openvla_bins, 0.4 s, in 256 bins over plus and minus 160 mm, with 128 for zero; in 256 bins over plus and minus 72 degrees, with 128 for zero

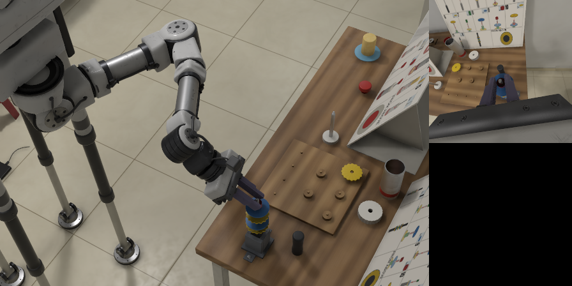R 93 127 1577, 73 56 39, -29 77 -57, 19. Camera 1528, -5 -61 -79

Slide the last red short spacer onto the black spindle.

128 130 130 128 128 128 73
